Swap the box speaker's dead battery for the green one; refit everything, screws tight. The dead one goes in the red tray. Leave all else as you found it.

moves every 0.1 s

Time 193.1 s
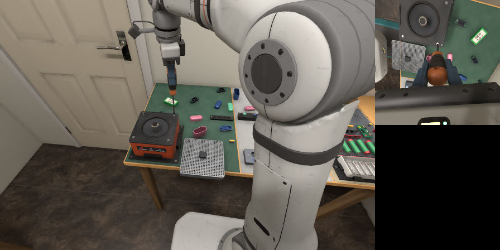C548 R487580371500600500482500598031e526521287 E508548

R500499500500560500500
R499500500500560500500
R499501499500556500500
R500504499500536500500
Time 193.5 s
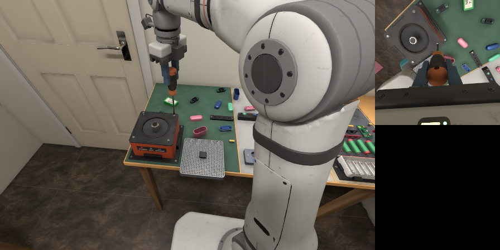C548 R487581370500600500569500573031e526521287 E508548

R500507500501511500500
R500506500501479500500
R501503500500455500500
R501503501500442500500
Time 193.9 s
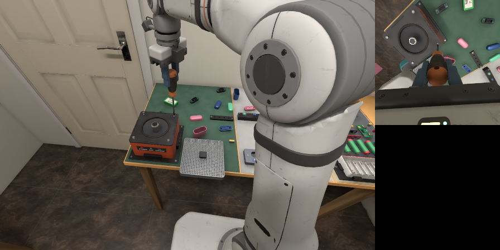C548 R487582370500600501562500578031e527521286 E508548

R501503501500439499500
R500503501500439499500
R500503502500439499500
R500503502500439500500
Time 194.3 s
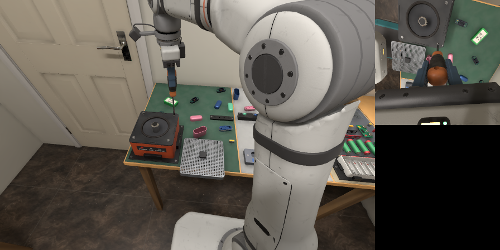C548 R487582371500600500472500596031e526521287 E508548

R500503501501439500500
R500503501501439500500
R499503502501439500500
R499503502500439500500
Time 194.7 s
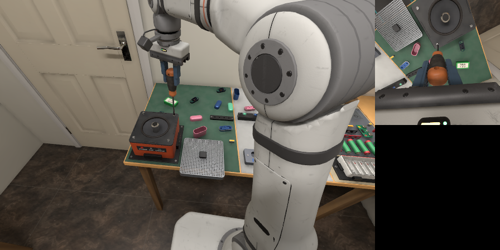C548 R487582371500600500409500542031e526521287 E508548

R499503502501439500500
R499503501501439500500
R499503501501439500500
R499503501501439500500
